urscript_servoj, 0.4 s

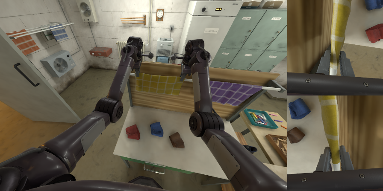R joints 63 -7 2 59 -16 -112 -69, 703 -158 1281, 18 0 -98, 98 -3 18, 18. L joints 65 -7 -2 54 -7 -109 -78, 713 137 1280, 18 -1 -98, -98 3 -18, 18. Torso joints 936. Base. Head 9 45. Camera 141 12 1649, 70 11 -71, 15 -99 0
servoj([1.0952, -0.1173, 0.0383, 1.0321, -0.2803, -1.9543, -1.2091]) # right
rq_move(213) # right
servoj([1.1368, -0.1279, -0.0346, 0.9465, -0.1225, -1.9046, -1.3589]) # left
rq_move(213) # left
set_torso([0.936])
set_base([0.000, 0.000, 0.0000])
set_head([0.1489, 0.7793])

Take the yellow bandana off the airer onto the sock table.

servoj([1.0950, -0.1163, 0.0304, 1.0405, -0.2821, -1.9555, -1.2057]) # right
rq_move(217) # right
servoj([1.1401, -0.1279, -0.0359, 0.9516, -0.1233, -1.9063, -1.3579]) # left
rq_move(217) # left
set_base([0.000, 0.000, -0.0004])
